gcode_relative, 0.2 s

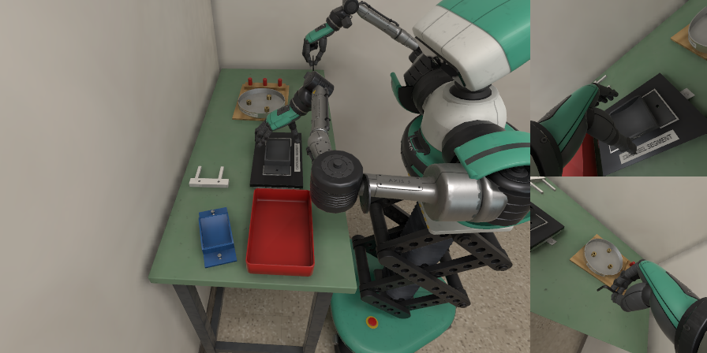R 354 -515 175, 1 0 -100, 100 0 1, 0, tips 15 39 124, 24 54 125, 6 53 125, -10 43 56, -22 41 51. L 471 -143 92, 0 0 -100, -100 -1 0, 96, tips 15 12 123, 21 -106 124, 4 -106 125, -13 -107 121, -28 -101 104. Base. Camera 448 622 695, 6 -70 -71, -100 -7 -2

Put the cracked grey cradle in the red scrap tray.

T2 G91 G1 X0.2 Y-0.2 Z-8.9
